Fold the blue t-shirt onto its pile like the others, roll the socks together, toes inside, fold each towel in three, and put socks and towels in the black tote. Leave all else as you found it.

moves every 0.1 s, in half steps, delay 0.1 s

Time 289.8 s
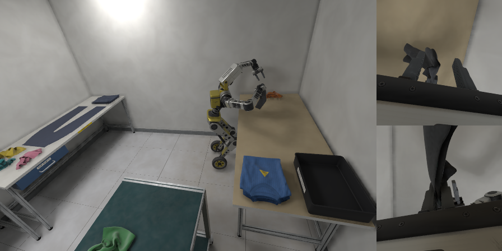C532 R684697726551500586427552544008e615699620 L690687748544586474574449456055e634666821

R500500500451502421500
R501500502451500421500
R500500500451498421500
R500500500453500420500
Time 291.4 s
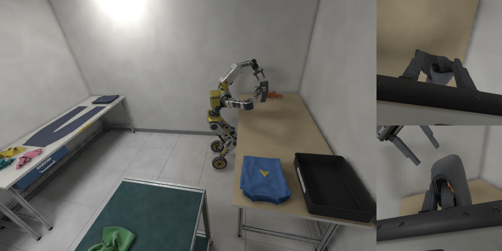C532 R685697726551500586584481450008e615698620 L690687748544586474574449456055e634666822

R500500500453500420500
R500500500454500426500
R500498500471500452500
hold
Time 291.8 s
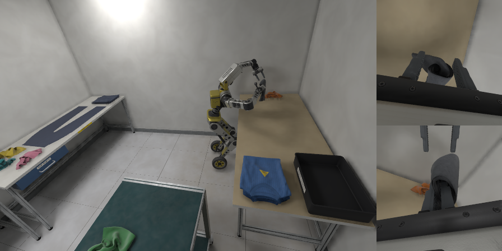C532 R685697726551500586558426466008e615698620 L690687748544586474574449456055e634666821

R500500500
hold
hold
hold
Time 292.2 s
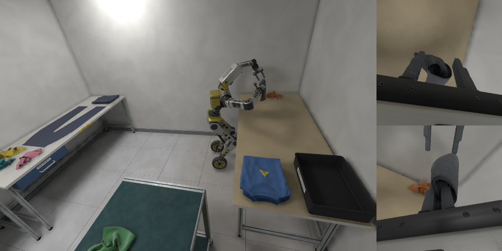C532 R685697726551500586556424467008e615698620 L690687748544586474574449456055e634666821

hold
hold
hold
hold
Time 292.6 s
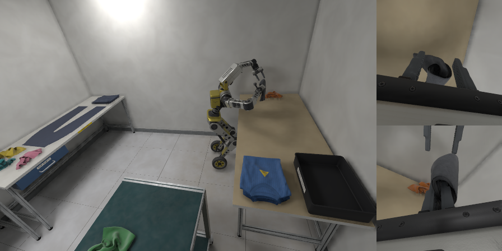C532 R684697726551500586556424467008e615698620 L690687748544586474574449456055e634666821

hold
hold
hold
hold
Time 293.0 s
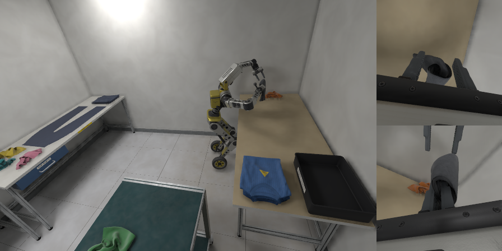C532 R685697726551500586556424467008e615698620 L690687748544586474574449456055e634666821

hold
hold
hold
hold
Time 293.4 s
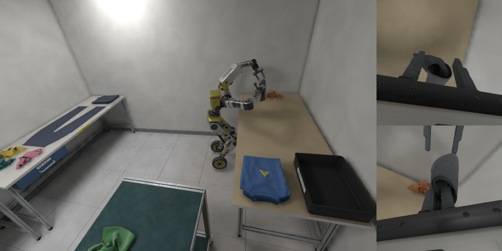C532 R685697726551500586556424467008e615698620 L690687748544586474574449456055e634666821

hold
hold
hold
hold
hold
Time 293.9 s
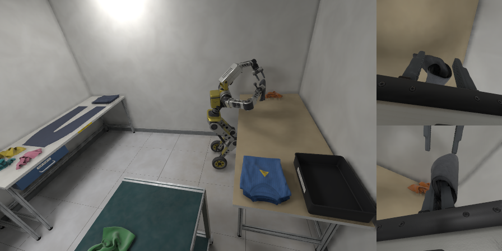C532 R685697726551500586556424467008e615698620 L690687748544586474574449456055e634666821

hold
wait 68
R500500500482500470500
R500500500465500440500
R500500500457500427500
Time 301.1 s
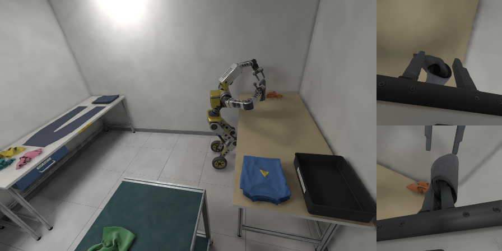C532 R684697726551500586549418471008e615698620 L690687748544586474574449456055e634666821

R500500500455500428500
R500500500455500428500
R500500500457500427500
R500500500457500429500
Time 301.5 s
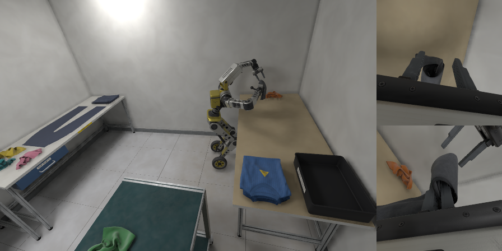C532 R684697726551500586498400502008e615698620 L690687748544586474574449456055e634666821

R500500500457500429500
R500500500457500427500
R500500500457500427500
R500500500457500429500
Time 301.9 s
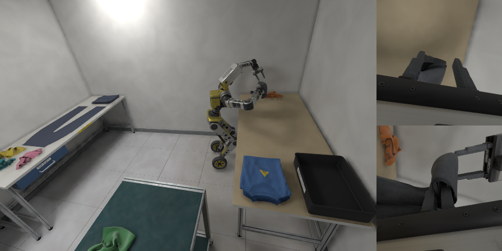C532 R685697726551500586448421531008e615698620 L690687748544586474574449456055e634666821

R500500500457500429500
R500500500457500427500
R500500500457500427500
R500500500456500430500
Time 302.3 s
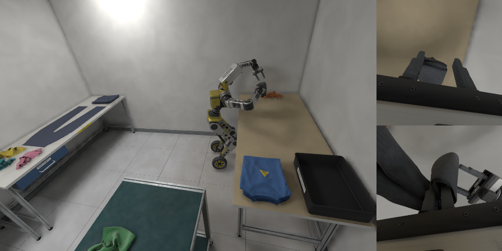C532 R685697726551500586418472549008e615699620 L690687748544586474574449456055e634666821

R500500500456500430500
R500500500457500429500
R500500500457500427500
R500498500457500427500
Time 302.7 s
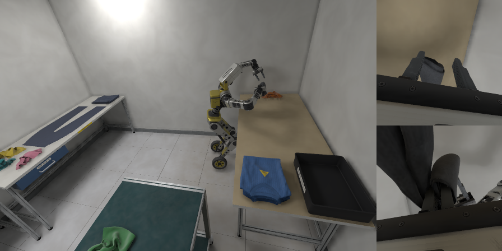C532 R685697726551500586419533548008e615698620 L690687748544586474574449456055e634666821

R498498501459500433500
R500500500475500460500
R500500500491500486504
hold
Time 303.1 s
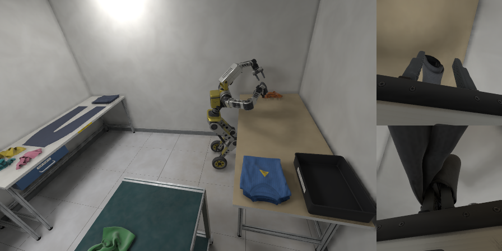C532 R684697726551500586444576533008e615698620 L690687748544586474574449456055e634666821

hold
hold
hold
hold
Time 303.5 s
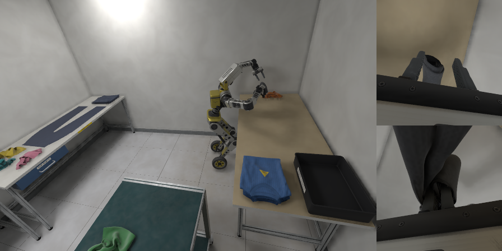C532 R685697726551500586445576533007e615698620 L690687748544586474574449456055e634666821

hold
hold
hold
hold
R500500500483500472500
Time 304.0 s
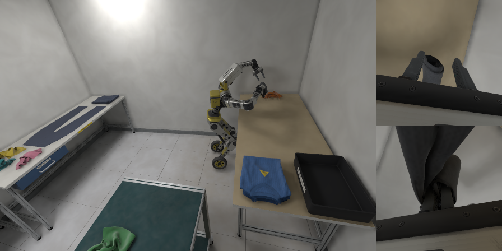C532 R685697726551500586444576533007e615698620 L690687748544586474574449456055e634666821

R500500500467500445500
R500500500461500435500
R500500500461500435500
R500500500460500437500
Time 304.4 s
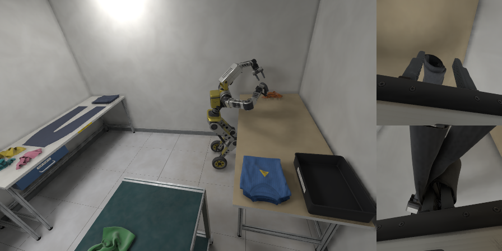C532 R685697726551500586472595517007e615698620 L690687748544586474574449456055e634666821

R500500500460500437500
R500500500459500435500
R500500500461500435500
R500500500461500435500e499488502
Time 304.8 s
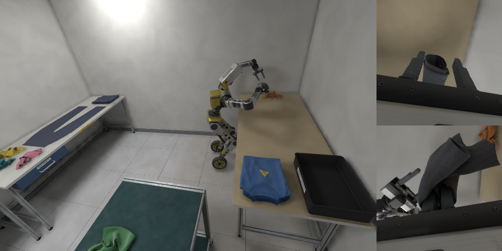C532 R685697726551500586520597488007e615698620 L690687748544586474574449456055e634666821

R500502500462500436500
R499500502462500436500e504506499
R500500500459500435500
R500500500459500435500
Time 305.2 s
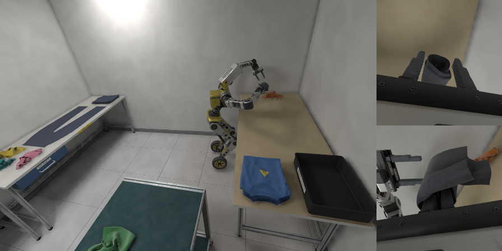C532 R684697727551500586562570464007e615697620 L690687748544586474574449456055e634666821

R500498500461500435500 L500498500
R500500500461500435500
R502500499463500440500
R500500500476500463500
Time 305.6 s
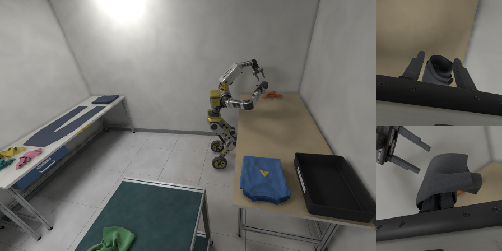C532 R685697726551500586584520450007e615698620 L691687748544586474574449456055e634666821

R498498501491500486500
hold
hold
hold
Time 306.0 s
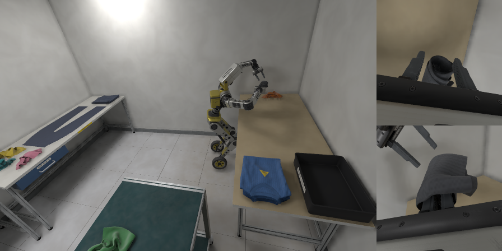C532 R684697726551500586586500449007e615698620 L691687748544586474574449456055e634666821

hold
hold
hold
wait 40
L507512488500500500540
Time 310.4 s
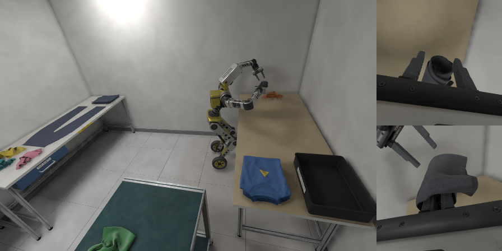C532 R684697726551500586586500449007e615698620 L691687748544586474574449456055e634666821

L514526477500500500540
L519532473500500500540
L517530474500500500500
R500500500 L517528474
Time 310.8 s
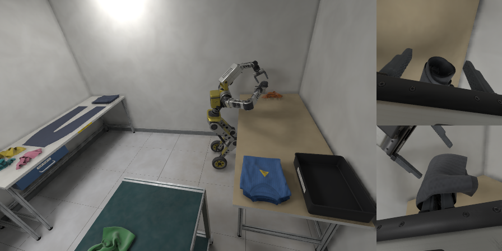C532 R684697726551500586586501449007e615698620 L694692744543586474574449456110e637667819

L516528472
L507528469
L498526467
L496524466
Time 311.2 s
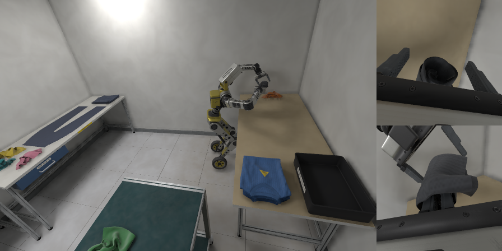C532 R685697726551500586586500449007e615698620 L696698737543586474574450456110e640668814

L494522466
L490516467
L485506471
L484502474
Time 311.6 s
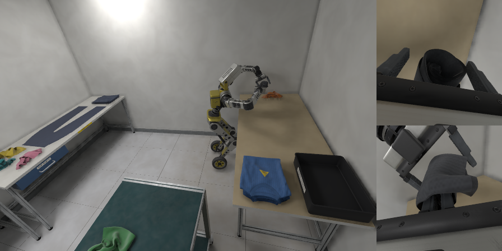C532 R685697726551500586586501449007e615698620 L694702730543586474574450456110e642669810

L484500476
L491502484
hold
L500500500
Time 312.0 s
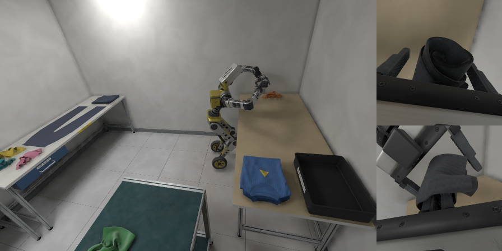C532 R684697726551500586586500449007e615698620 L692703726544586474574449456110e642668806

hold
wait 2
L498500501500500500497
L496502501
L497502503500500500497
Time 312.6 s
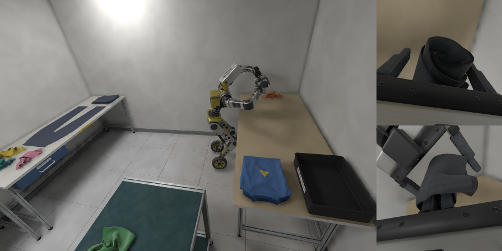C532 R684697726551500586586500449007e615698620 L691703726543586474574449456107e642668806

L497500503
L497500503500500500497
hold
L497502503500500500497
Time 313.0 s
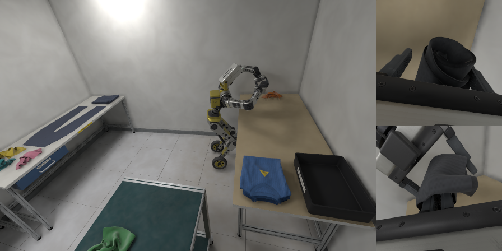C532 R684697726551500586586500449007e615698620 L691703727543586474574449456101e641668807

hold
L498500501500500500497
hold
L500500500500500500497
